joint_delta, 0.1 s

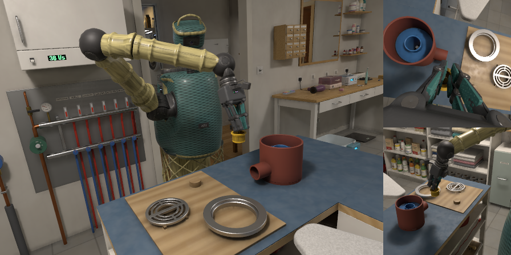R joints 138 33 60 118 104 64 69, 671 -36 208, 39 6 -92, 15 -99 0, 12. Torso joints 517. Camera 1431 -457 465, -92 29 -28, 32 94 -8

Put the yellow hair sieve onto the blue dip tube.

R489458524449522499470488
